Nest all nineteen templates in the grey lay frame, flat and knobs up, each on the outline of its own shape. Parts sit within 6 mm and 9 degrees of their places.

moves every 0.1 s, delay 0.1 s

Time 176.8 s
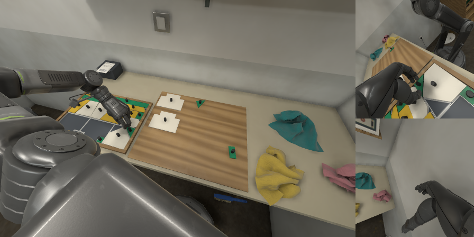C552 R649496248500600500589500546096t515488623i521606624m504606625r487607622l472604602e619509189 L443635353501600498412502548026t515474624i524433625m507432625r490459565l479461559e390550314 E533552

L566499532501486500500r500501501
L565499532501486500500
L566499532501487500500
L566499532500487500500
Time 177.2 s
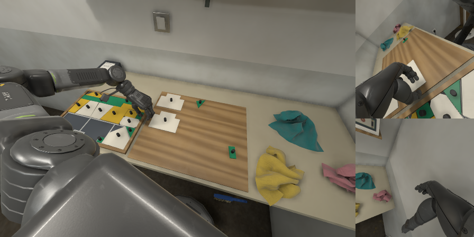C552 R649496248500600500589499546096t515488623i521606624m504606625r487607622l472604602e619509189 L467635365501600499405502531026t515474624i524433625m507432625r490460566l479461559e399561326 E533552

L566500532501486501500
L566500532501486501500e542518531
L566499532501486501500
L564499532501487500500
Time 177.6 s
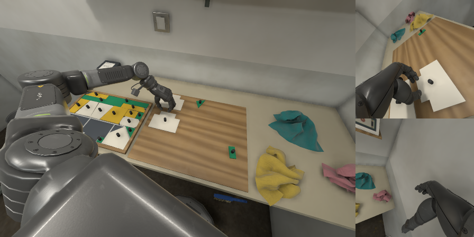C552 R649496248500600500589500546096t515488623i521606624m504606625r487607622l472604602e619509189 L492635378500600499401501514026t515474624i524433625m507432625r490460566l479461559e415569337 E533552

L564499531501487500500
L564500531501486500500
L564500532501486501500
L559503530501487500500
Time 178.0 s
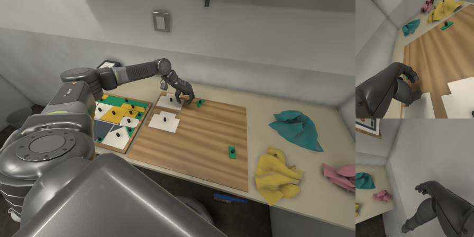C552 R649496248500600500589500546096t515488623i521606624m504606625r487607622l472604602e618508189 L517635390500600499400500497026t515474624i524433625m507432625r490460566l479461559e436574346 E533552

L550507525501490500500e554503510
L534510517501493500500
L517509509
L503506503
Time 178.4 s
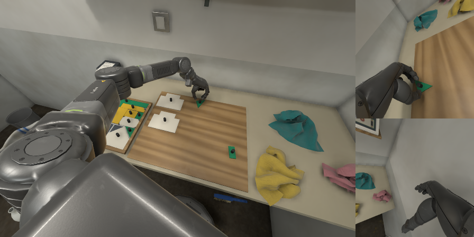C552 R649496248500600500589500546096t515488623i521606624m504606625r487607622l472604602e618508189 L535637398500600499401500484026t515474624i524433625m507432625r490460566l479461559e452575349 E533552

L498503500501499500500
hold
L498500500
hold
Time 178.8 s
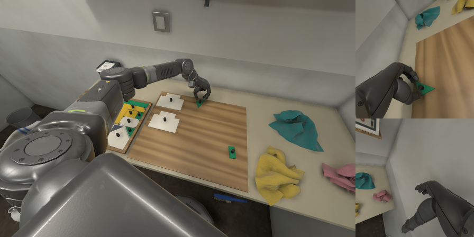C552 R649496248500600500589500546096t515488623i521606624m504606625r487607622l472604602e618508189 L535638399500600500401500483026t515474624i524433625m507432625r490460566l479461559e453575349 E533552

L499500500t500498500i500502500m500502500
L498507499t500496500i500504500m500505500
L496514498
L496516498t500496500i500504500m500505500
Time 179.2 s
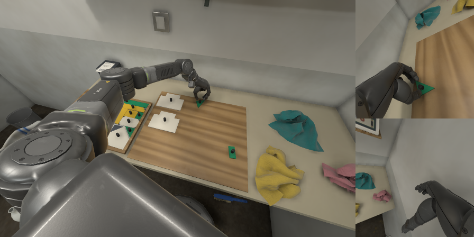C552 R649496248500600500589500546096t515488623i521606624m504606625r487607622l472604602e618508189 L534640399500600500401500483020t515471624i524435625m507435625r490460566l479461559e452577348 E533552

L498512499t500497500i500504500m500505500
Lt500497500i500504500m500505500
Lt500497500i500504500m500505500
L499499500t500497500i500504500m500505500
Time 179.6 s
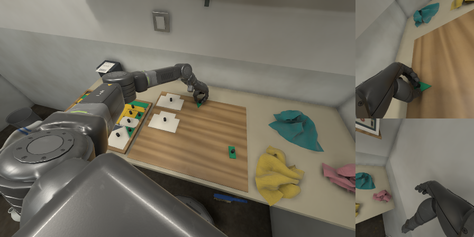C552 R649496248500600500589500546096t515488623i521606624m504606625r487607622l472604602e618508189 L534644398500600500401500483011t515467624i524440625m507441625r490460566l479461559e453578348 E533552

Lt500497500i500504500m500505500
Lt500501500i500505500m500501500
Lt500496499i499501499m499502499
Lt501490497i499503499m499503498r500500498l500500498
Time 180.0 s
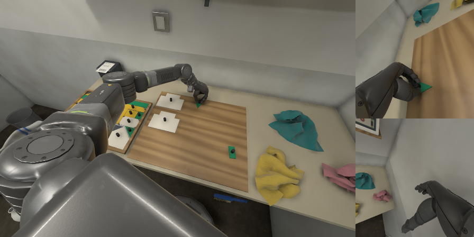C552 R649496248500600500589500546096t515488623i521606624m504606625r487607622l472604602e618508189 L534644399500600500401500483008t515468625i524444626m507445626r490460566l479461559e453578348 E533552

L499498499t501486496i499503498m499505497r500500497
L499493499t501490497m500504498l501500497
L497485499i499506498r500500497
L489475496500501500500r500500497l501499498
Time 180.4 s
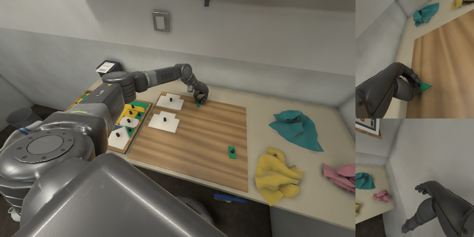C552 R649496248500600500589500546096t515488623i521606624m504606625r487607622l472604602e618508189 L534643398500600500401500483005t515464624i524442625m506445625r490460563l479461557e452578348 E533552

L477469491500503500500l500500498
L458474484500505500500r500500497l500500498
L443485478500506499500e440488489
L433496474500507499500t501490497i498507498m500505498r500499497l500499498e435489482
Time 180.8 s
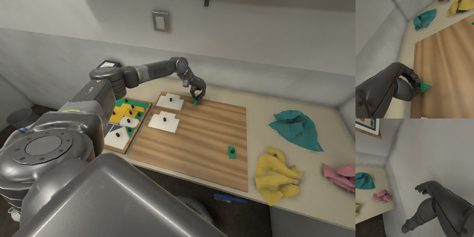C552 R649496248500600500589500546096t515488623i521606624m504606625r487607622l472604602e618508189 L524634394500600500401500487005t515464624i524443625m506445625r490460560l479460554e436573346 E533552

L430499473499507499500t501488496i498508497l500499498
L430500473499507499500m500506498r500499498
L431500473499507500500t501487496r500499498l500499498
L431500473499508500500i498508497
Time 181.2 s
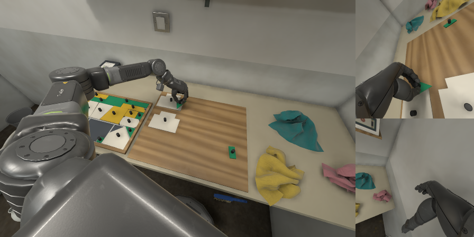C552 R649496248500600500589500546096t515488623i521606624m504606625r487607622l472604602e619509189 L499634385501600501400501496005t515464624i524443625m507446625r490459557l479459552e414569337 E533552

L432500473499508500500r500499499
L431500473499507499500
L431500473499507499500r499498500
L431500474499507499500
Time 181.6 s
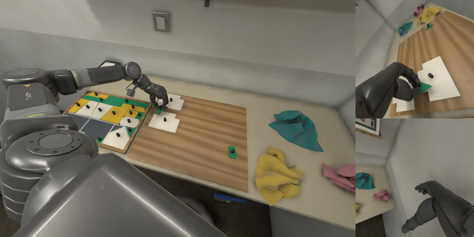C552 R649496248500600500589500546096t515488623i521606624m504606625r487607622l472604602e619509189 L473634374502600500400502506004t515464624i524443625m507446625r490458556l478458551e397560324 E533552

L432500474499508500500
L432500474499508500500
L433500474499507500500
L432500474500507499500e485475472
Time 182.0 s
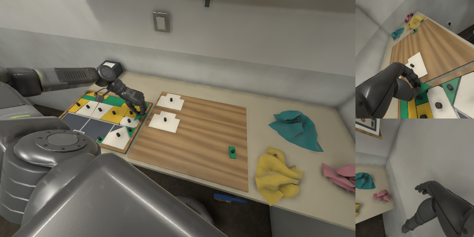C552 R649496248500600500589500546096t515488623i521606624m504606625r487607622l472604602e619509189 L444634363503600499401503517005t515464624i524443625m507446625r490457556l478458551e389548313 E533552

L436502476500507499500e488483475
L448510480500506500500e493492485
L464518486499504500500
L481520493
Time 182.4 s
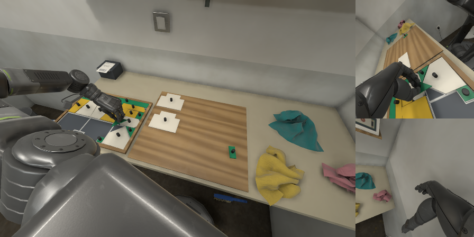C552 R649496248500600501589499546096t515488623i521606624m504606625r487607622l472604602e619508189 L425636356504600500403504523004t515464624i524443625m507446625r490457556l478458551e386543307 E533552

L494515498
L501508500
L501503500500500501500
hold
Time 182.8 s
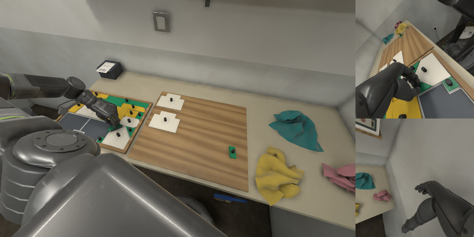C552 R649496248500600500589499546096t515488623i521606624m504606625r487607622l472604602e619508189 L422641354504600499403504524004t515464624i524443625m507446625r490457556l478458551e386545308 E533552

hold
hold
L502500502501501500500
L502501503
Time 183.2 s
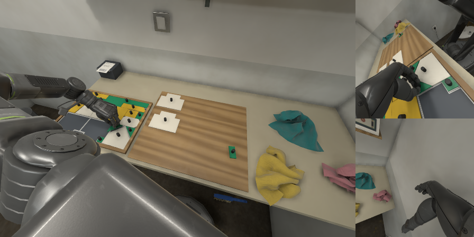C552 R649496248500600500589499546096t515488623i521606624m504606625r487607622l472604602e619508189 L422641355503600499403504525004t515464624i524443625m507446625r490457556l478458551e386545308 E533552

L502504503
L501506502
L502507500
L502504499
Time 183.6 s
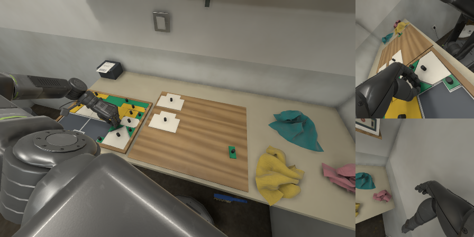C552 R649496248500600500589499546096t515488623i521606624m504606625r487607622l472604602e619508189 L422644355504600500403504525004t515464624i524443625m507446625r490457556l478458551e387546309 E533552

L503502499
L504500500
L503500500500499500500
hold
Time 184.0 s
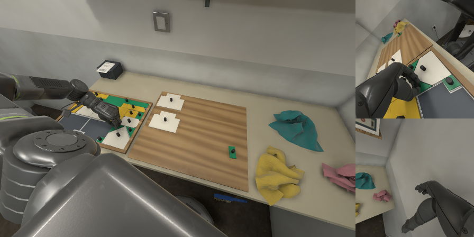C552 R649496248500600501589499546096t515488623i521606624m504606625r487607622l472604602e619508189 L423644355504600500403504525004t515464624i524443625m507446625r490457556l478458551e387546309 E533552

hold
Lt500490497i498506498m499504498
L501501500t500497499i499502499m500501499
Lt500501500i500499500m500499500
Lt500501500i500499500
Lt500502500i500498500m500498500
L501499501t500502500i500498500m500497500
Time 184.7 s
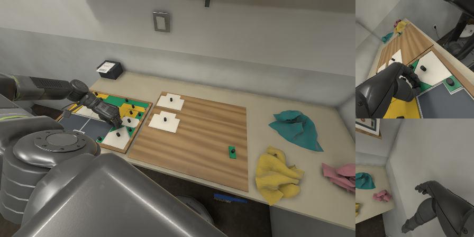C552 R649496248500600500589499546096t515488623i521606624m504606625r487607622l472604602e619508189 L423644355504600500403504524009t515467624i524441625m507445625r490457556l478458551e387546309 E533552

L501494501t500506500i500494500m500492500r500501501l500501501
L504486503t500508500i500492500m500488500r500500503
L515477510t500505500r500501504l500501504
L528472519m500495500r500501503
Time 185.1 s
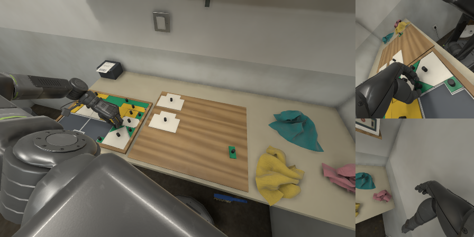C552 R649496248500600500589499546096t515488623i521606624m504606625r487607622l472604602e619508189 L425640356504600500403504524025t515474624i524434625m507434625r490457559l478460552e387545308 E533552

L544478529500499501500r500502506l501501506
L553489536
L559497541500498501500r500501504l500500503
L559499542500498501500l500500502
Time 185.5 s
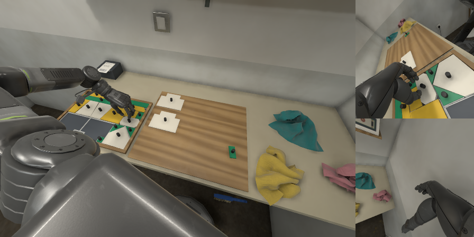C552 R649496248500600501589499546096t515488623i521606624m504606625r487607622l472604602e619508189 L443635368503600500403503523026t515474624i524433625m507433625r490459565l478461558e391552316 E533552

L560499542500498501500r500500501
L560499541
L559499540501498501500r500500501
L559499540e546522535
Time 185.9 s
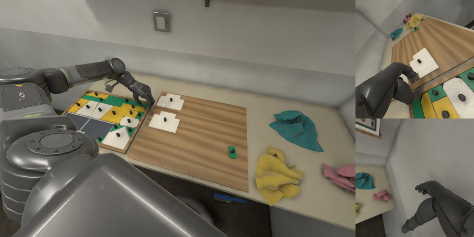C552 R649496248500600500589499546096t515488623i521606624m504606625r487607622l472604602e619508189 L468635386501600499402501520026t515474624i524433625m507433625r490460566l478461559e404565330 E533552

L559499540501498501500e552517535
L557500539e557513533
L551504534501499501500
L539508527501499501500
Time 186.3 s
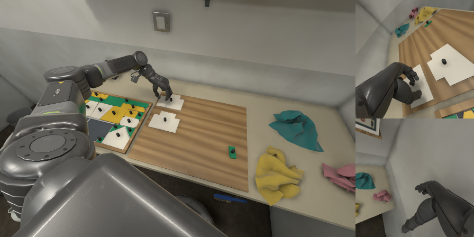C552 R649496248500600500589500546096t515488623i521606624m504606625r487607622l472604602e619508189 L486635399501600499402501519026t515474624i524433625m507433625r490460566l478461559e425571343 E533552

L523509516
L510507507
L501503501
hold
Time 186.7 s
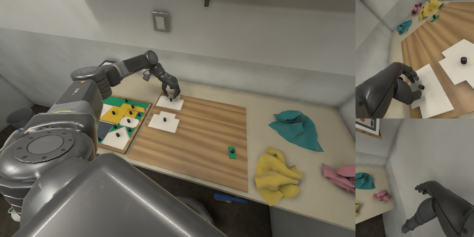C552 R649496248500600500589500546096t515488623i521606624m504606625r487607622l472604602e618509189 L492638403500600500402500518026t515474624i524433625m507433625r490460566l478461559e433573346 E533552

hold
hold
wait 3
L498499499
L498499498
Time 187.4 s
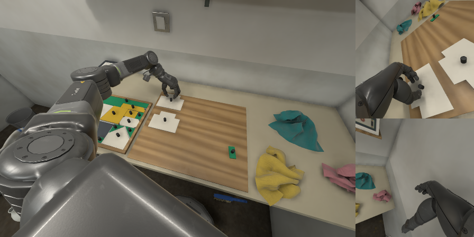C552 R649496248500600500589500546096t515488623i521606624m504606625r487607622l472604602e618509189 L492638403500600500402500518026t515474624i524433625m507433625r490460566l478461559e433573345 E533552

hold
hold
hold
L500508499t500496500i500505500m500504500
L500515499
